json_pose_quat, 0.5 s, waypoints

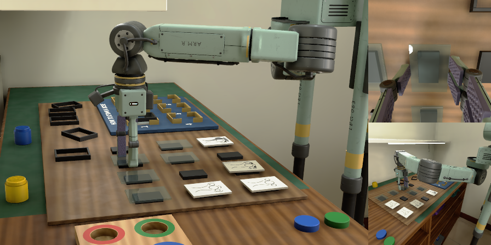R 703 196 835, 0 0 -100, -1 -100 0, 55. Base. Camera 899 1250 1209, -28 -92 -27, -96 28 2
{"arm": {"position": [0.703, 0.196, 0.835], "rotation": [0.000, -1.000, 0.004, 0.000], "gripper": 0.055}, "base": [0.000, 0.000, 0.000]}

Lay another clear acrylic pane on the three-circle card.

{"arm": {"position": [0.664, 0.019, 0.864], "rotation": [-0.039, -0.999, 0.004, -0.001], "gripper": 0.050}}
